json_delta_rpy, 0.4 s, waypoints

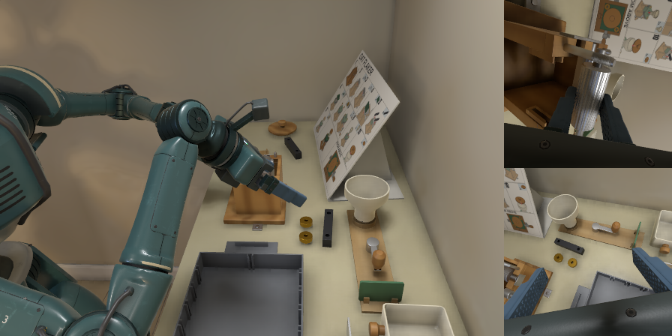R 576 -46 238, 67 23 -70, 31 -95 -1, 110. L 537 206 141, 82 -14 -55, 54 -12 83, 31. Base. Camera 502 -615 618, 4 85 -52, 99 -9 -8

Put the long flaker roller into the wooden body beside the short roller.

{"right": {"position": {"x": -1.2, "y": -0.3, "z": 0.4}}, "left": {"position": {"x": 0.2, "y": 2.0, "z": 0.0}, "rotation": {"roll": 0.1, "pitch": -0.1, "yaw": 0.1}, "grip": 0.01}, "base": {"forward": -0.1, "left": 0.5, "turn_left": 0.0}}
